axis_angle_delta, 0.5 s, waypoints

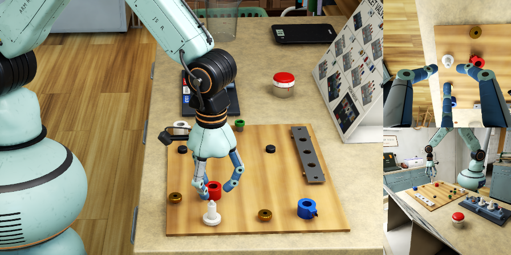R -249 -456 962, 0 -1 -100, 86 -51 1, 43, tips 0 -29 146, 25 15 147, -25 15 146. Base. Camera -1285 -414 1697, 87 0 -50, -1 -100 -2

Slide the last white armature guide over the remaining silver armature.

position: 0.2 0.1 -2.6; rotation: -0.57 0.82 -0.03 0.3; gripper: 3.5; thumb: 0.0 0.4 0.0; index: -0.4 -0.3 0.0; middle: 0.4 -0.3 0.0
base: 0.0 0.0 0.0
